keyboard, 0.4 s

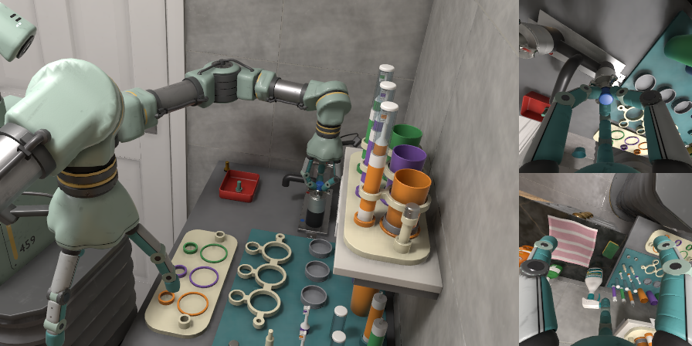R -159 444 434, 0 100 0, 37 0 93, 142, tips 0 -82 147, 71 41 147, -71 41 147. L 203 703 1082, 0 100 0, 77 0 -64, 13, tips 0 15 145, 12 -8 145, -12 -8 145. Base. Camera 841, 3 53 85, 100 -7 0

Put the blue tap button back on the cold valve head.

R> a1 L> f8 z18 index 1 0 0
